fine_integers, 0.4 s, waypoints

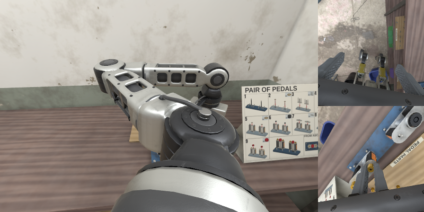R 8 -464 136, 0 0 -100, 96 -29 0, 14. L 452 109 357, 0 0 -100, 0 -100 0, 110. Base. Head -74 32. Camera 64 -87 459, 23 -82 -52, -96 -27 0
802,-46428,13579,-25268,-18653,77,1362,45187,10861,35702,31410,18,11,11000,0,0,0,-12990,5499

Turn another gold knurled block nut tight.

802,-46427,13676,-27501,-15143,65,2862,45189,10866,35709,31409,18,11,11000,0,0,3,-12972,5499
